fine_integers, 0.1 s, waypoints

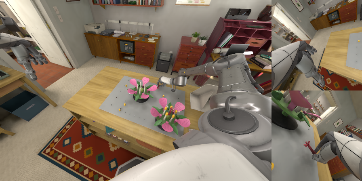R 641 -537 51, 42 0 -91, 79 50 36, 1, tips 16 37 134, 17 61 136, 7 48 70, -11 46 61. L 587 191 483, 0 0 -100, -100 0 0, 104, tips 9 10 133, 25 -112 135, 6 -113 135, -11 -113 131. Base. Head -25 47. Camera 128 -35 695, 62 -29 -73, -42 -91 0
64077,-53713,5135,13742,23875,2987,136,1634,3733,13450,1719,6147,13593,708,4831,6964,-1059,4574,6140,58689,19106,48326,22212,-22213,-37,10370,877,989,13310,2490,-11248,13484,649,-11254,13532,-1137,-11325,13128,0,0,0,-4322,8180

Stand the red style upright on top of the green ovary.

64873,-53031,5315,16617,23051,5770,0,1739,4460,13245,1820,5454,13401,698,4781,6806,-1059,4574,6235,58697,19123,48315,22213,-22212,-20,10370,877,989,13310,2492,-11248,13484,649,-11253,13532,-1139,-11325,13128,20,42,-2,-4447,8186
